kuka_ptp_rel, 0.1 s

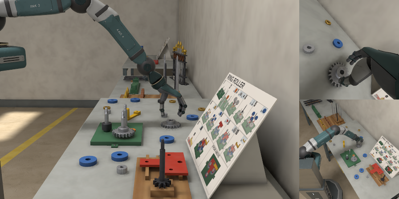R joints 52 72 70 1 0, 505 -536 58, 0 0 -100, 62 -79 0, 57, tips 15 11 125, 24 82 125, 6 83 125. Torso joints 769. Base. Camera -705 -1114 437, 85 48 -23, 50 -87 1

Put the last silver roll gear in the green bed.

PTP_REL {A1 0.04, A2 1.05, A3 -0.83, A4 -0.22, A5 -0.03}
